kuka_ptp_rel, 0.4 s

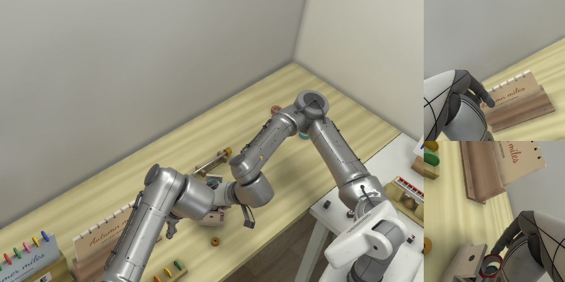R joints 84 56 -65 130 -126 92 -128, 525 -128 75, 24 -36 -90, 87 48 4, 23, tips 14 21 134, 16 73 135, 7 48 68, -11 47 60. L joints 100 64 -55 111 -96 97 -112, 527 128 272, 0 0 -100, -100 0 0, 43, tips 12 -10 134, 16 -92 135, 6 -47 80, -11 -44 72. Torso joints 501. Base. Camera 68 688 1321, 35 -60 -72, -82 -56 7

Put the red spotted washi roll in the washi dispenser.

R: PTP_REL {A1 -0.08, A2 -0.04, A3 -0.10, A4 0.01, A5 -0.14, A6 -0.04, A7 0.06}
R: GRIP(9.6)
R: SET_thumb({thumb_x -1.0, thumb_y -7.0, thumb_z 2.0})
R: SET_index({index_x -1.0, index_y 7.1, index_z 3.0})
R: SET_middle({middle_x 0.0, middle_y -0.2, middle_z 1.3})
L: GRIP(43.4)
